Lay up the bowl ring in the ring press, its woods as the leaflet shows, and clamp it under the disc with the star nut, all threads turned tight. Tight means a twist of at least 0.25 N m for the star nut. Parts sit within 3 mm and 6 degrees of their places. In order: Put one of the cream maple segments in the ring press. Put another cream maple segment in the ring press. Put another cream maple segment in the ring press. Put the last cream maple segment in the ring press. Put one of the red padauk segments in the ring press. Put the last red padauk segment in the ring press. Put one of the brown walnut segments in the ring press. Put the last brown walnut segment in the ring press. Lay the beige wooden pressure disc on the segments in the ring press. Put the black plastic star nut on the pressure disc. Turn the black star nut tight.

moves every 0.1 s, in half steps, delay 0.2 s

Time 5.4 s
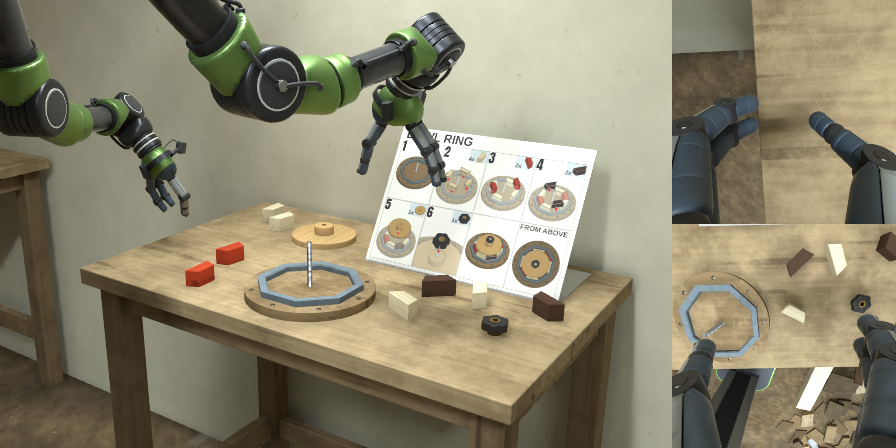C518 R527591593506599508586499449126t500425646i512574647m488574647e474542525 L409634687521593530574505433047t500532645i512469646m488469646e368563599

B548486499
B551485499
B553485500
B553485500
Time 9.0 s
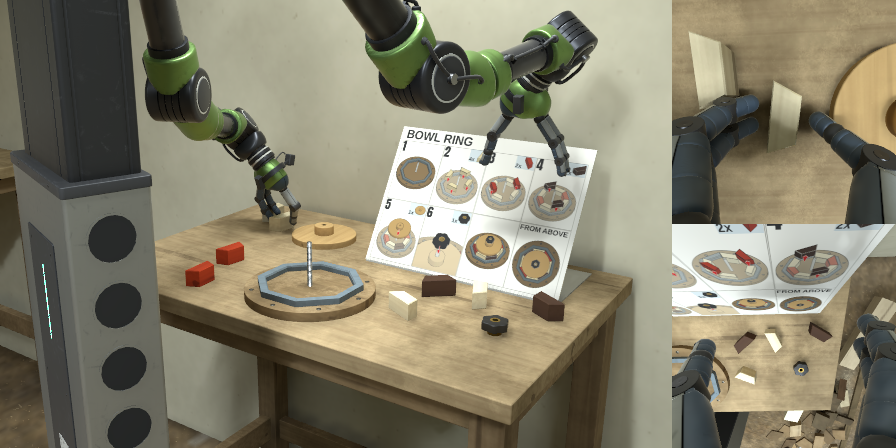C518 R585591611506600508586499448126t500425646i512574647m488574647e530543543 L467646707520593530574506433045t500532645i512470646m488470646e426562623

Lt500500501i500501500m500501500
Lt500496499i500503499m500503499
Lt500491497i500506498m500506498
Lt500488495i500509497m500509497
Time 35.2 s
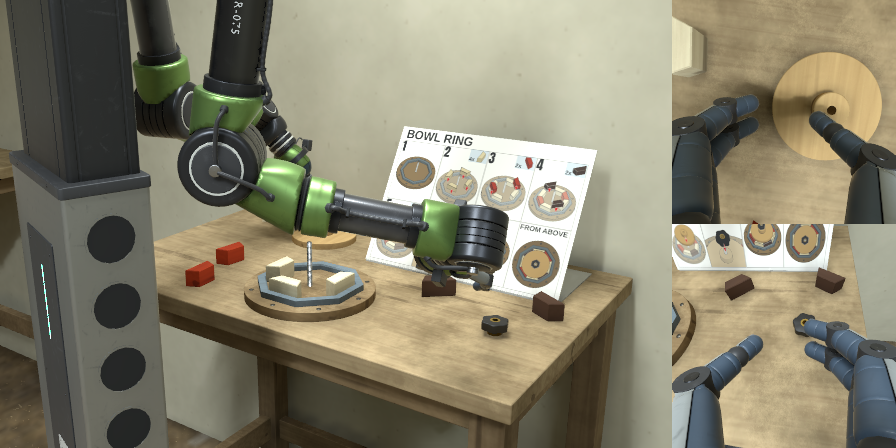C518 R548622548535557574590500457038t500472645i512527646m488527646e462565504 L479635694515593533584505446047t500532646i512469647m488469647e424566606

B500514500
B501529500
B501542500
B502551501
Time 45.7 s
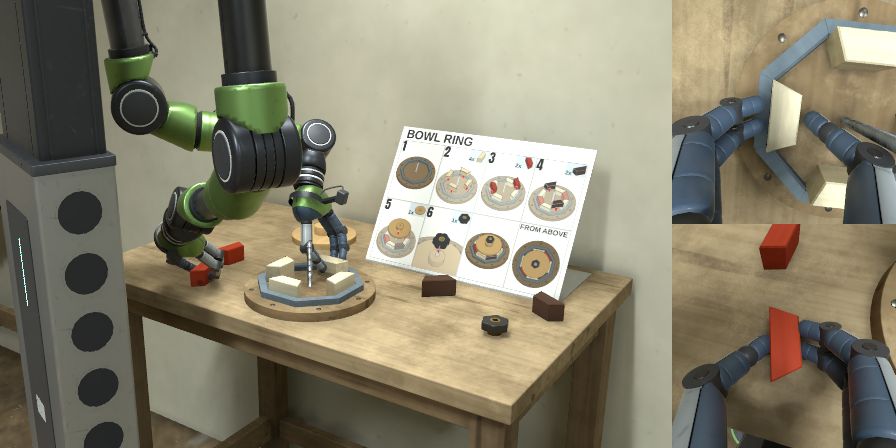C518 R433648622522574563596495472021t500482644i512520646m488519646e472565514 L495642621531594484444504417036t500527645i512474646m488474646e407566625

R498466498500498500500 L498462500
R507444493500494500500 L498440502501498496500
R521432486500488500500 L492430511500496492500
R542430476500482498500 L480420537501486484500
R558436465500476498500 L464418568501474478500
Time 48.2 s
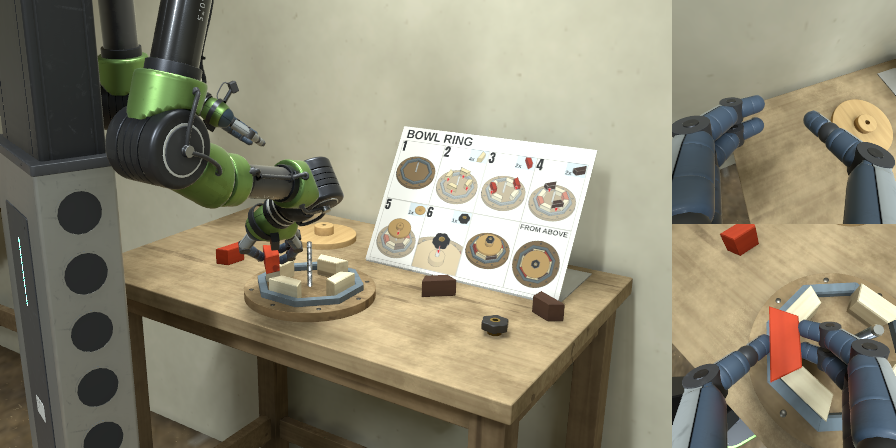C518 R468633602491574567598495519021t500482644i512520646m488519646e442560504 L449603725569559542551502414036t500527645i512474646m488474646e401566630

L479494545
hold
hold
hold
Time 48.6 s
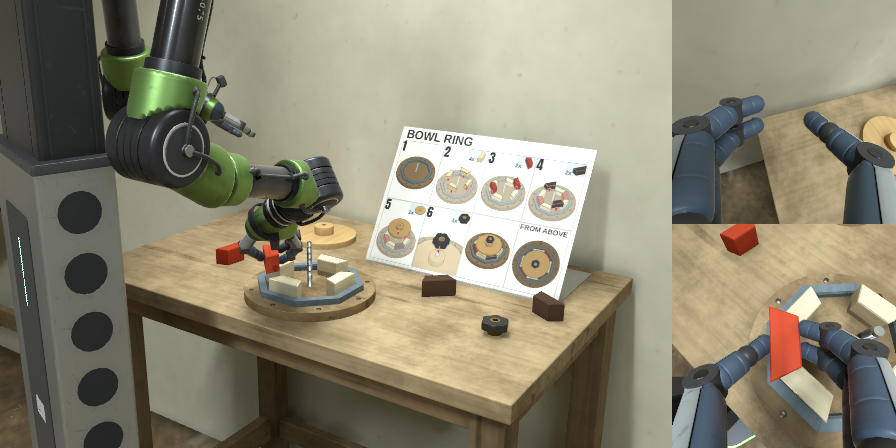C518 R468633603491574567598495519021t500482644i512520646m488519646e442560504 L442602740568557546556500417036t500527645i512474646m488474646e399564643

hold
hold
R498504500500498498500
R498510502501498496500t500509498i500490497m500491497
R498518502503498495500
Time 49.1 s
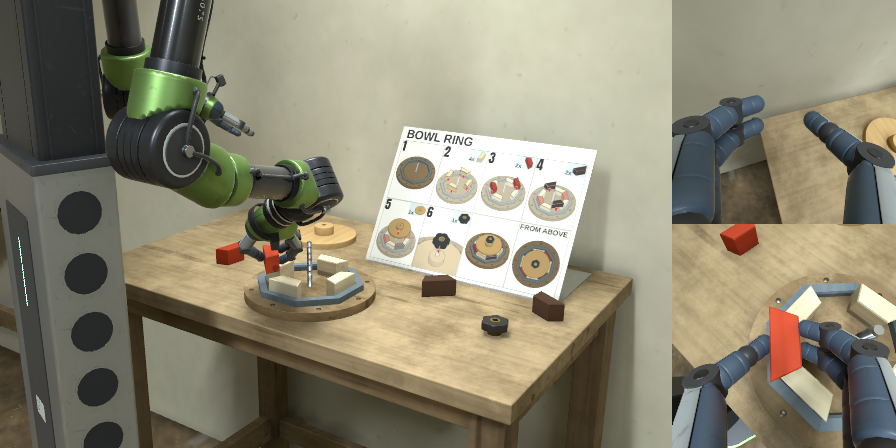C518 R468633602491574567598495519021t500482644i512520646m488519646e442560504 L441602741568557546556500417036t500527645i512474646m488474646e399564644

R498524500
R498528498
R500528498500500500500
R504524499
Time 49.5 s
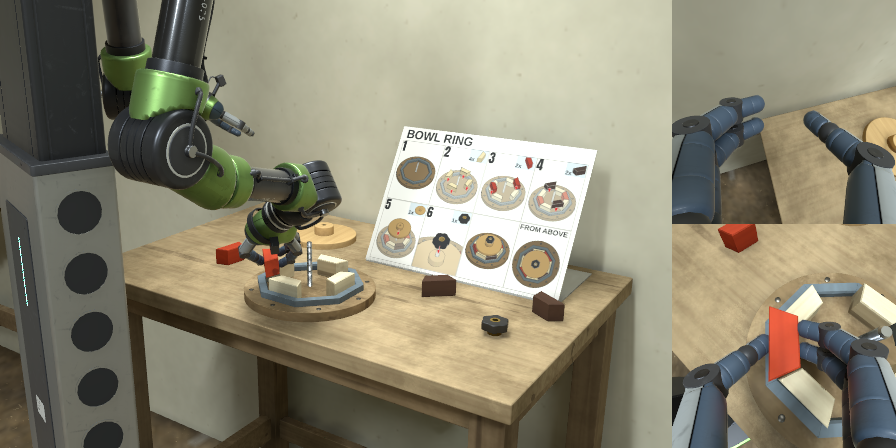C518 R468635603492573568598492520021t500481645i512520646m488519646e442560504 L441602741568557546556500417036t500527645i512474646m488474646e399564644

R506520499
R506518499
R504518499
R502518498
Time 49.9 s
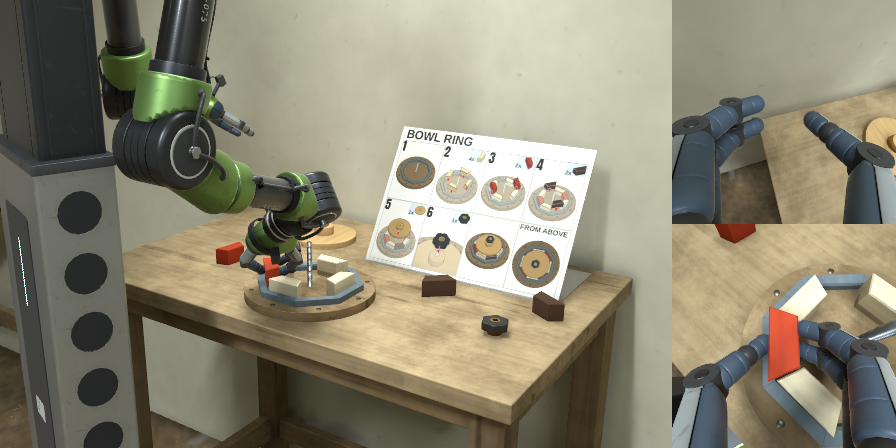C518 R468639603492573568598492520021t500481645i512520646m488519646e443561506 L441602741568557546556500417036t500527645i512474646m488474646e399564644

R502514498
R500510498
hold
hold
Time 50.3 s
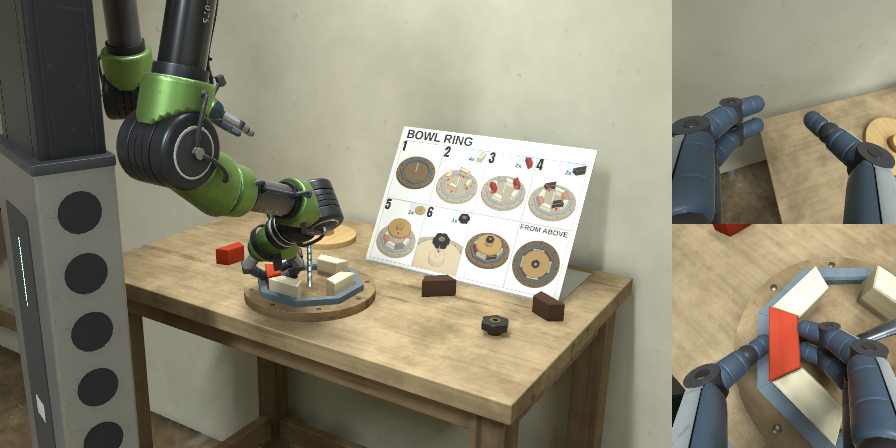C518 R469642603492573568598492520021t500481645i512520646m488519646e444561507 L442602741568557546556500417036t500527645i512474646m488474646e399564644

hold
Rt500505499i500495499m500496499 L494484507500494500500
Rt500499500i500499500m500499500 L486466518500488500500
Rt500498500i500501500m500501500 L472448537500472500500
Rt500497500i500502500m500502500 L460440557500456500500
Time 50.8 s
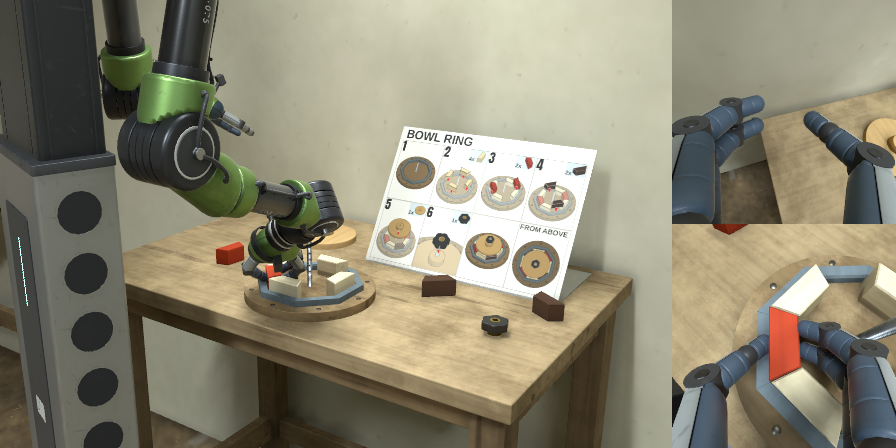C518 R469643603492573568598492520022t500481645i512520646m488519646e444562508 L441601742567557547558500418036t500527645i512474646m488474646e399564644

Rt500496500i500504500m500504500 L448444573500444500500
R498498498t500492501i500505500m500506500 L445454580502442500500
R498482498t500491501i500505500m500504500 L449470571502454500500
R498464498t500492501i500502500 L460482557502468498500
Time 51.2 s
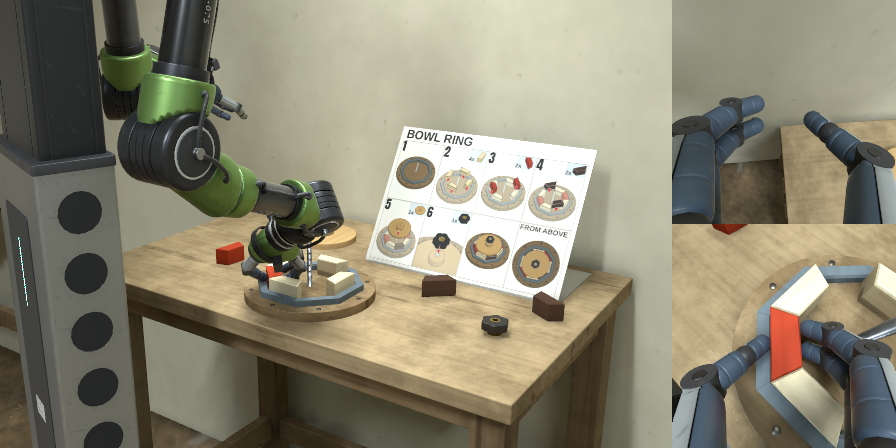C518 R469643603492573568598492520027t500479645i512524647m488523646e444562508 L434592752554558561575500434036t500527645i512474646m488474646e399564643

R498444502506504501500t500497500m500501500 L475492534
R492434509514508503500t500496500i500504500m500505500 L487496516
R478436528529520510500m500505500
R463446552543532519500i500504500
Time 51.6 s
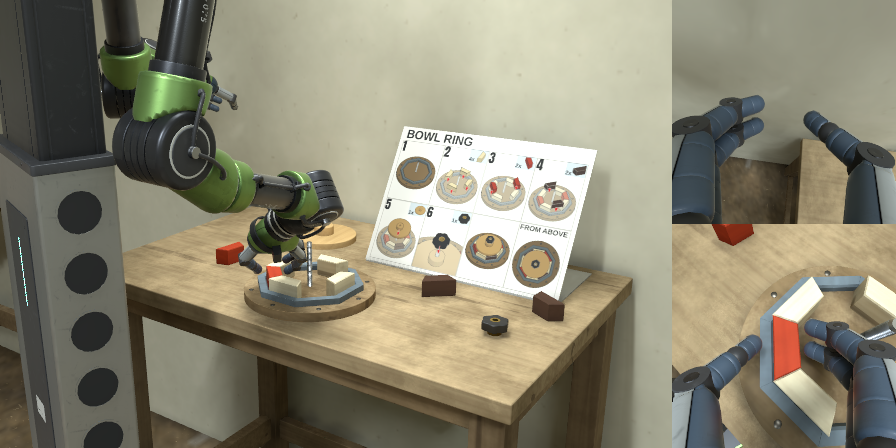C518 R469637603493572569598492519039t500471646i512527647m488526646e443561506 L428589761542557570586500449036t500527645i512474646m488474646e398564645

R453462568549544529500m500502500
R450474573548550532500
R455486570536552534500
R458494567524550533500
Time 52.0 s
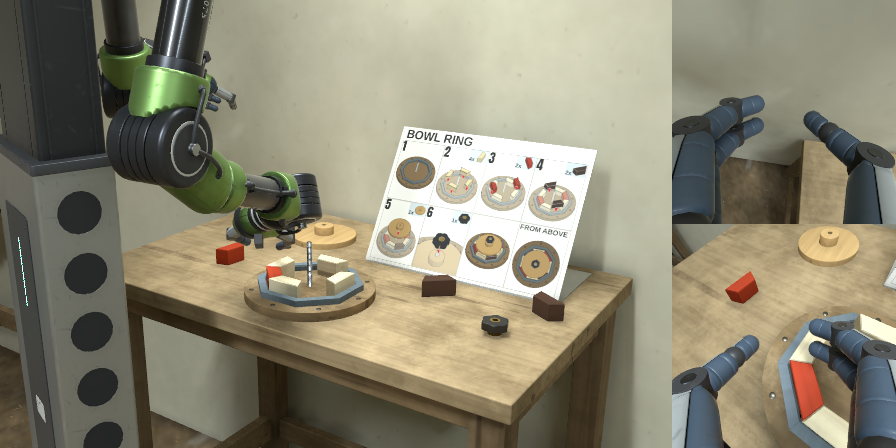C518 R463628613500555584600501500046t500468646i512531647m488531646e443559499 L427589762542557571586500449036t500527645i512474646m488474646e398564646

R458500567508550532500
R456504566494550529500
R451510568483546513500
R447514567474538497500
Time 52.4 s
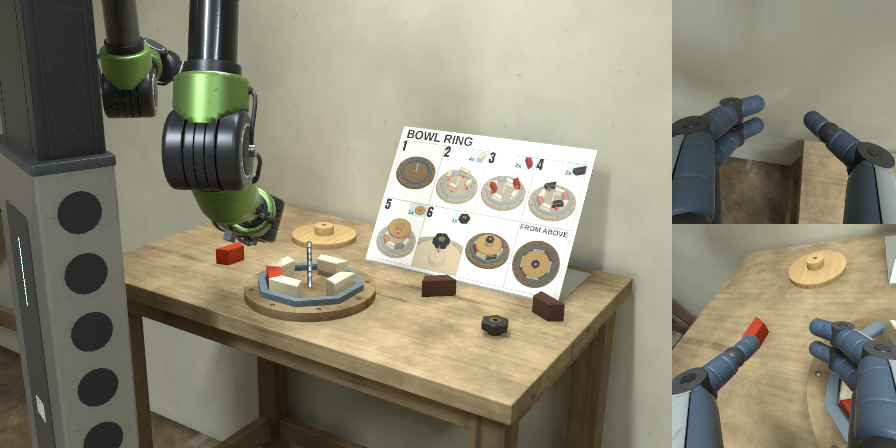C518 R457626625516545588594521473046t500468646i512531647m488531646e459560496 L427589762542557571586500449036t500527645i512474646m488474646e398564646

R447516567471532482500
R450516565470532477500
R451522568464536486500
R451530570459542500500
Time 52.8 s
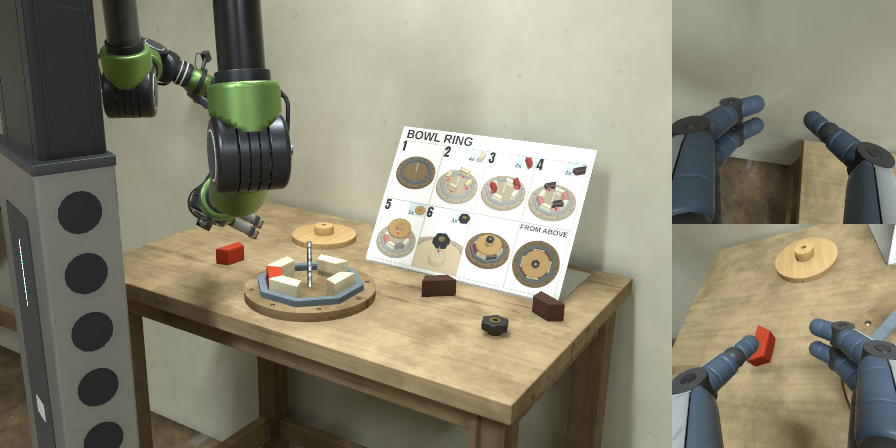C518 R449628637535555576585515450046t500468646i512531647m488531646e470563509 L428589762542557571586500449036t500527645i512474646m488474646e398564646

R457534559458538508500
R467534542464528507500
R481524523476516505500
hold
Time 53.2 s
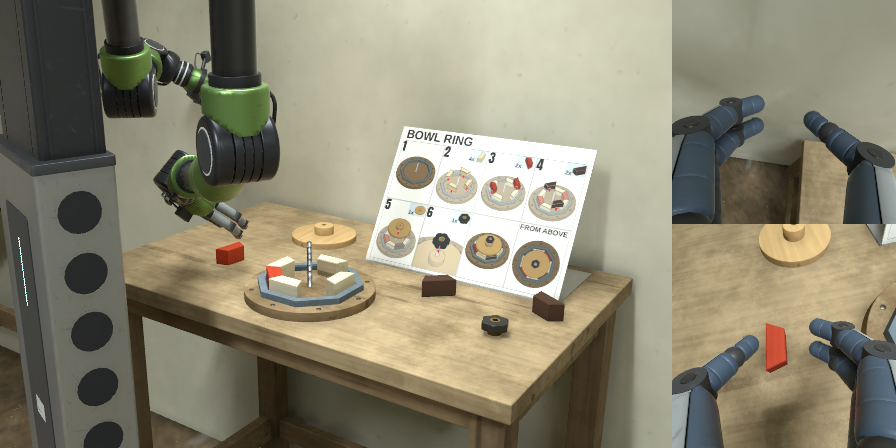C518 R443633646549567556574502433046t500468646i512531647m488531646e464567530 L427589762542557571586500449036t500527645i512474646m488474646e398564646

hold
hold
hold
hold
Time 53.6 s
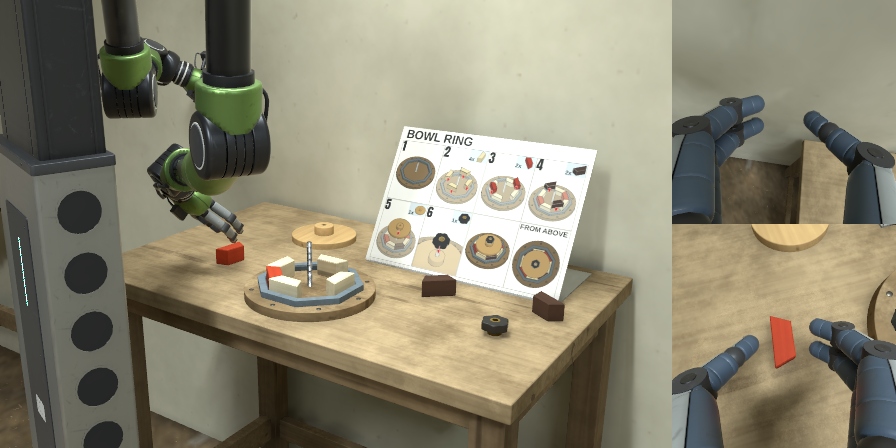C518 R441636649551573545569496428046t500468646i512531647m488531646e460566538 L427589762542557571586500449036t500527645i512474646m488474646e398564645

R503512505
R510528510500498500500
R514546513
R514554513500496500500
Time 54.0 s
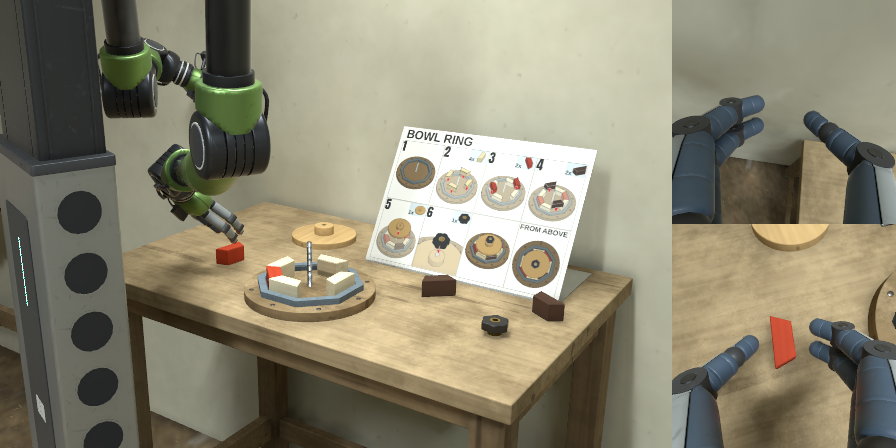C518 R441636649551573545569496428046t500468646i512531647m488531646e460566538 L427589762542557571586500449036t500527645i512474646m488474646e398564646

R508550510
R505540503
R500524500
hold
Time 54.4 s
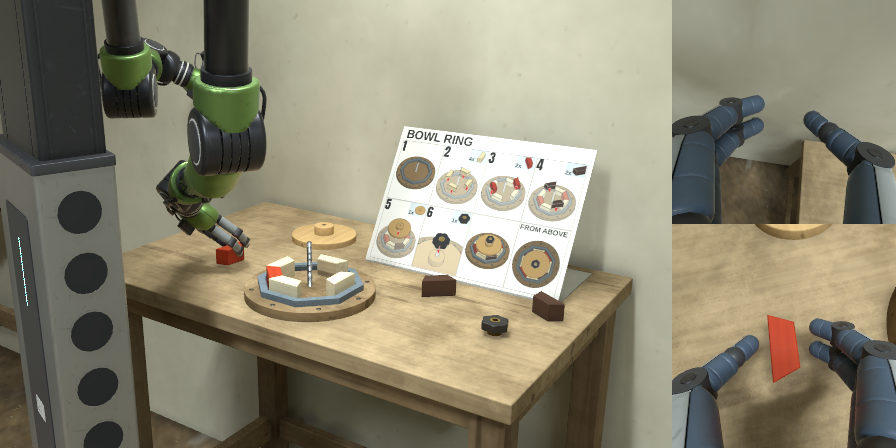C518 R443645652551573546570495429046t500468646i512531647m488531646e458566542 L427589762542557571586500449036t500527645i512474646m488474646e398564645

hold
Rt500505500i500496500m500496500
Rt500512500i500488500m500488500
Rt500513500i500488500
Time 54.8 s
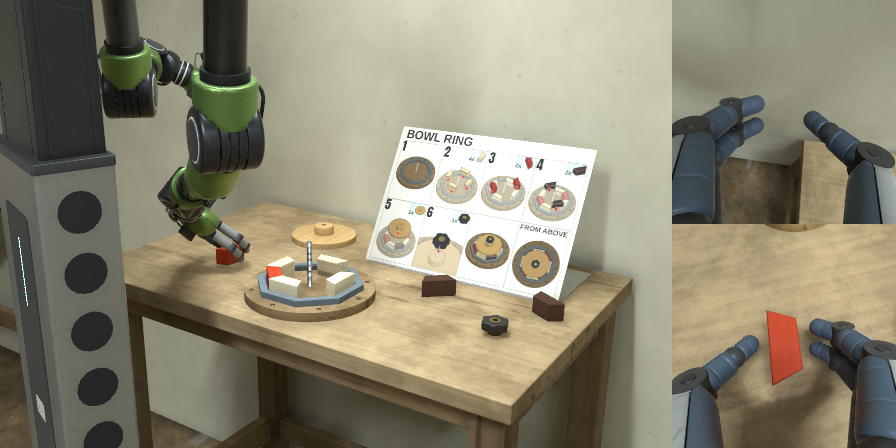C518 R443648652551573546570496429046t500468646i512531647m488531646e458566544 L427589762542557571586500449036t500527645i512474646m488474646e398564645

Rt500512500i500488500m500488500
Rt500503499i500498500m500498500
Rt500506497i500496498m500496498
Rt500511495i500492497m500492497
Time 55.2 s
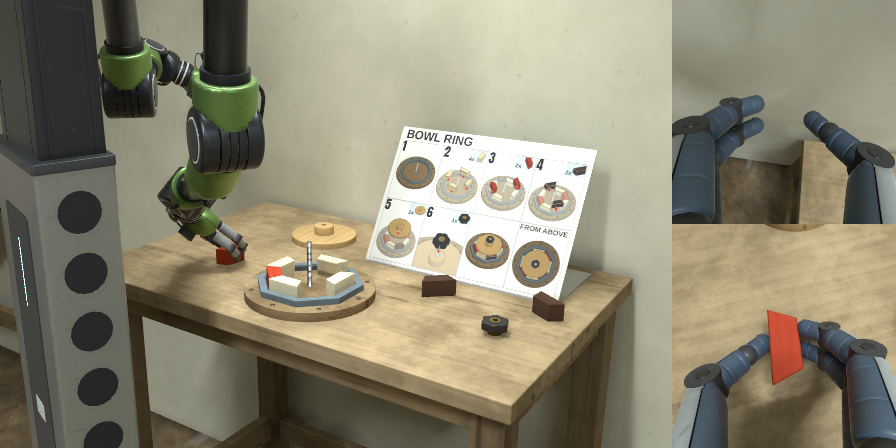C518 R443648652551573546570496429023t500480646i512520647m488520647e458566544 L427589762542557571586500449036t500527645i512474646m488474646e398564645

Rt500513495i500490496m500490496
Rm500490497
Ri500490497
hold
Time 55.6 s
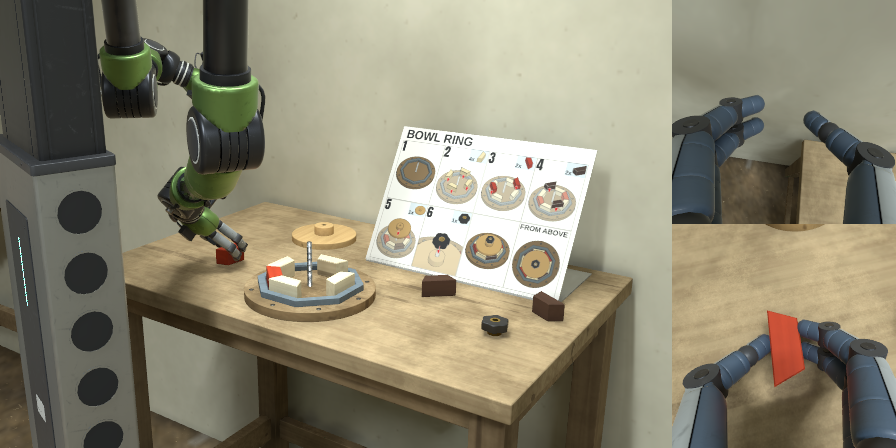C518 R443648652551573546570496429021t500481645i512520646m488520646e458566544 L427589762542557571586500449036t500527645i512474646m488474646e398564645

hold
R500482498
R503462496500504500500
R512434490500518500500
R524414481500536500500
R546408467500558500500
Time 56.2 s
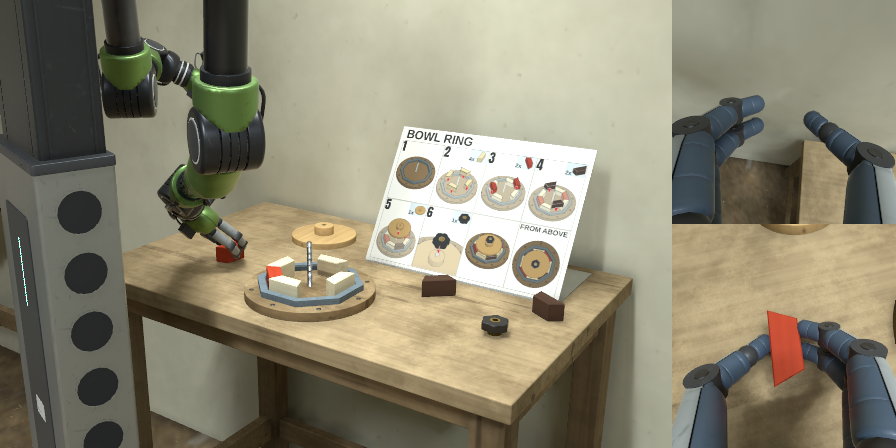C518 R443646652551573546570496429021t500481645i512520646m488520646e458566543 L427589762542557571586500449036t500527645i512474646m488474646e398564645

R567414453500578498500
R583430444500594498500
R588444440500604498500
R590460439500608498500
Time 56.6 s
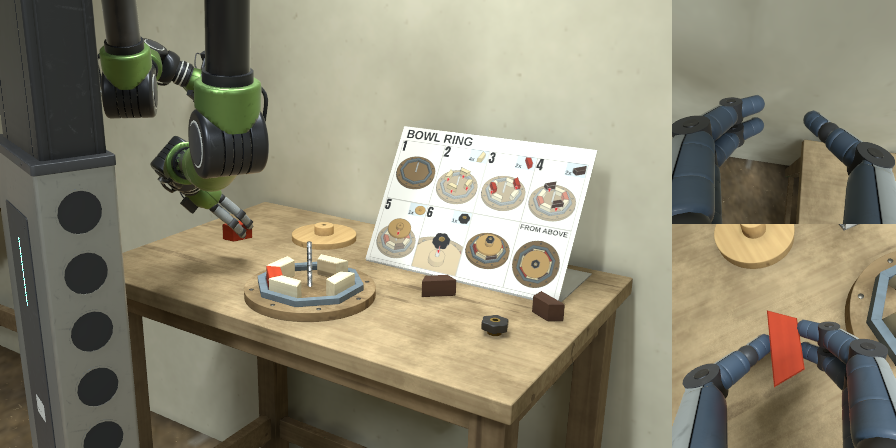C518 R450632648561574530549495413021t500481645i512520646m488520646e459566540 L427589762542557571586500449036t500527645i512474646m488474646e398564645

R592470439500610498500
R592480439500612498500
R594486440500612498500
R596492438500612498500
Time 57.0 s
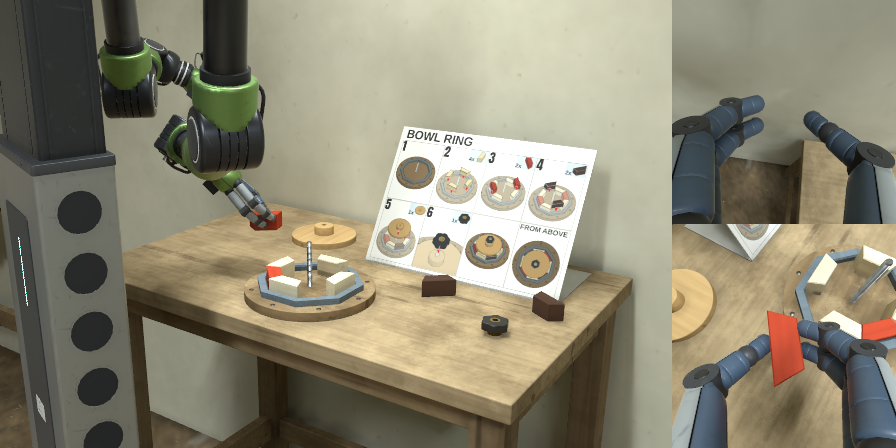C518 R463625639568574497500495400021t500481645i512520646m488520646e457565545 L427589762542557571586500449036t500527645i512474646m488474646e398564646

R599498437498612498500
R604506432498610498500
R606514430498606498500
R607526428498594498500
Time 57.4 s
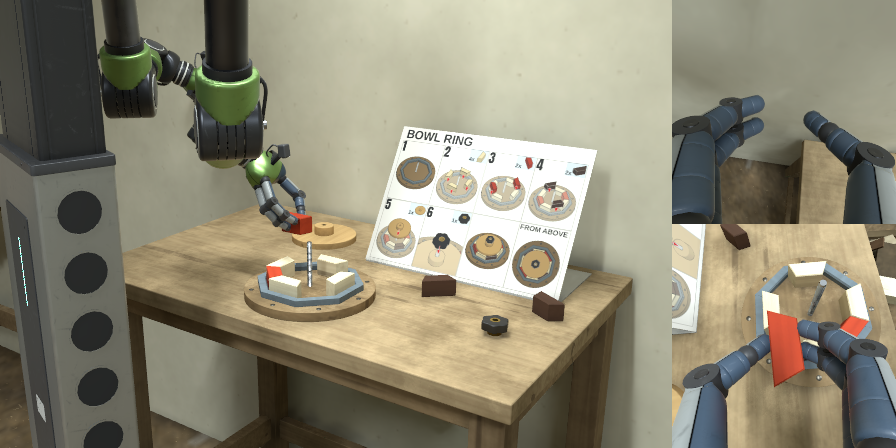C518 R480623627549574454435495424021t500481645i512520646m488520646e458563556 L427589762542557571586500449036t500527645i512474646m488474646e398564645

R600536431500582498500
R582542441500560498500
R558538457500540498500
R534526474500520500500
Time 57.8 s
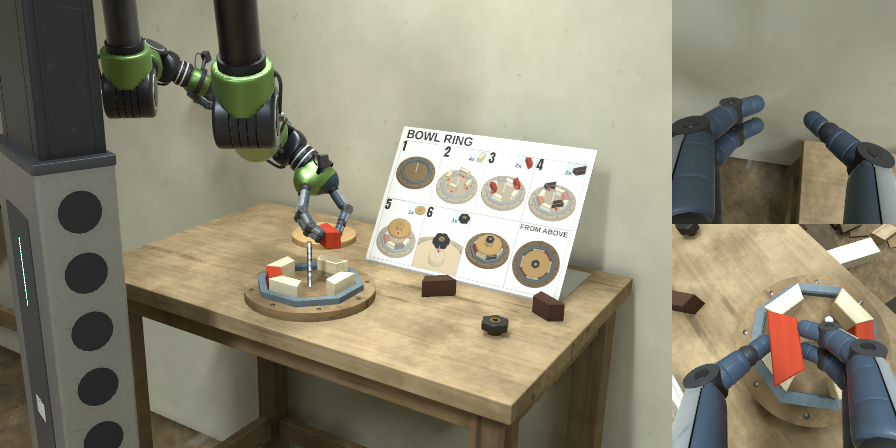C518 R497627615517573434405495469021t500481645i512520646m488520646e465561563 L428589762542557571586500449036t500527645i512474646m488474646e398564645

R515514487
hold
Rt500511497m500490497
hold
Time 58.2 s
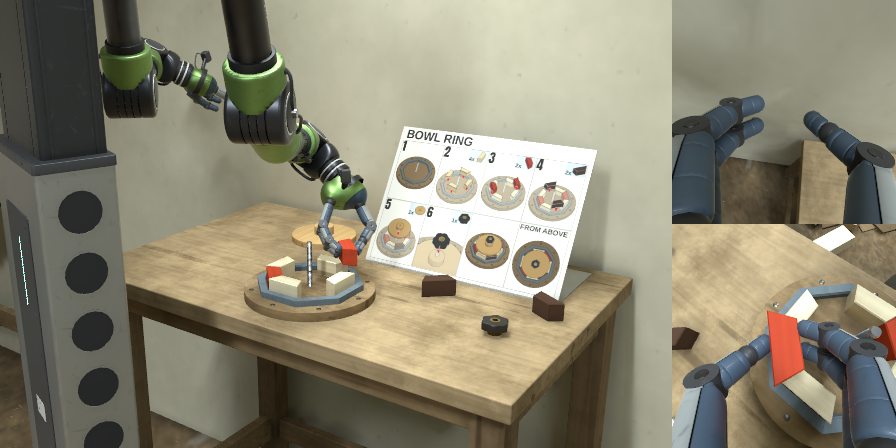C518 R504632610505573432401495487021t500481645i512520646m488520646e469560566 L428589762542557571586500449036t500527645i512474646m488474646e398564645

R501498496
R500500498
R502506498497502504500
R502514498
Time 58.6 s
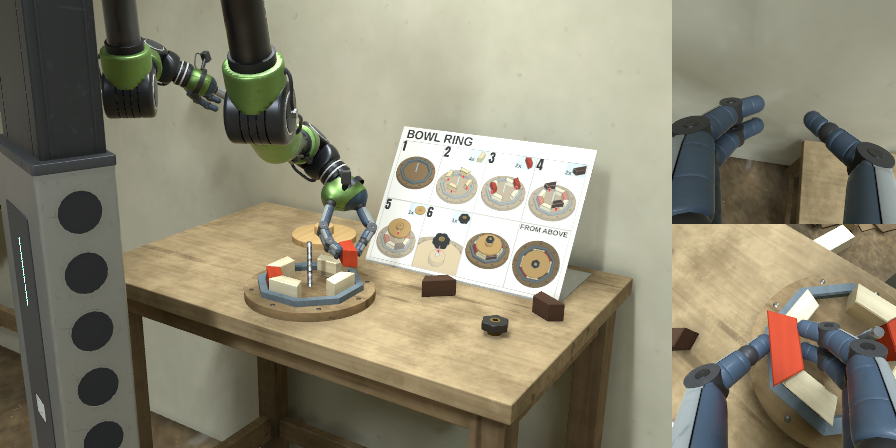C518 R504632610505573432401495487021t500481645i512519646m488519646e469560566 L427589762542557571586500449036t500527645i512474646m488474646e398564645

R502522498497502504500
R500528498
R498528498
R495526497
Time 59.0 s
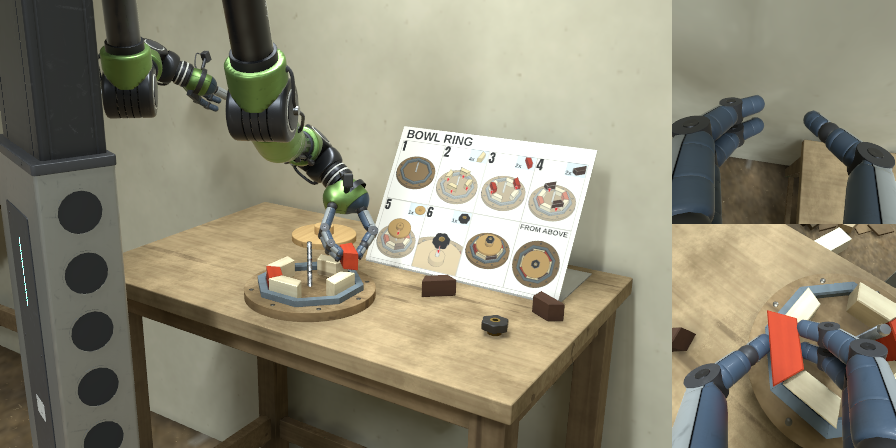C518 R505634610504572431401493488021t500481645i512519646m488519646e470559568 L427589762542557571586500449036t500527645i512474646m488474646e398564645

R493522496502500500500
R493518496
R495518497
R495518497
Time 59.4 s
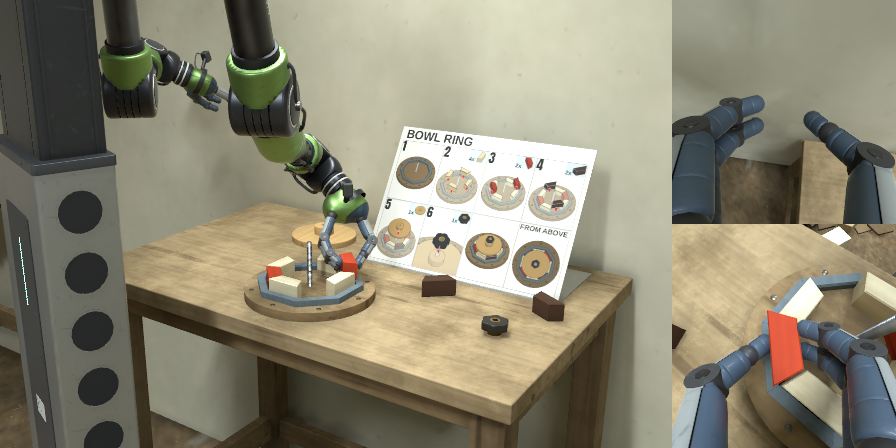C518 R504639610503572431401493488021t500481645i512519646m488519646e470558571 L427589762542557571586500449036t500527645i512474646m488474646e398564645

R496516497
R498512498
hold
hold
